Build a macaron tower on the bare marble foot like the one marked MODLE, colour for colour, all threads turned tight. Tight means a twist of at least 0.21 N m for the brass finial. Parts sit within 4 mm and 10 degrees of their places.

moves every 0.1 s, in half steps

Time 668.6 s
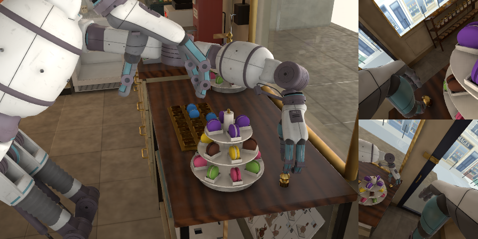C528 R491565404500600500600500502119t521486652i530630654m506630655e400597368 L576656465500600500498500600040t521472653i534412655m509412654e497597565

L497546507
L497560507
L501556503
L500554500
L498546499
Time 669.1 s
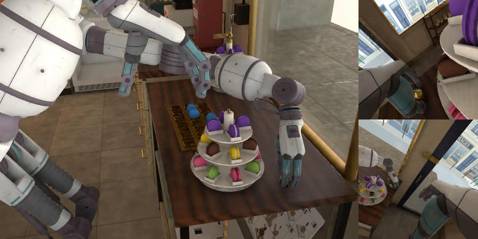C528 R491565404500600500600500502119t521486652i530630654m506630655e400597368 L576670466499600500498500600040t521472653i534412655m509412654e496604565

L500528500
hold
hold
hold
Lt500497500i500503500m500503500
Lt500496500i500505500m500504500
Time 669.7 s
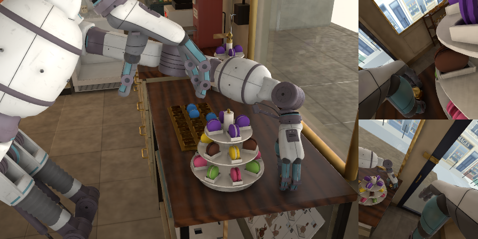C528 R491565404500600500600500502119t521486652i530630654m506630655e400597368 L576672466500600500498500600037t521471653i534414655m509414654e495606564

Lt500496500i500505500m500504500
Lt500496500i500505500m500504500
Lt500496500i500505500m500504500
Li500505500m500504500
Lt500497500i500505500m500504500
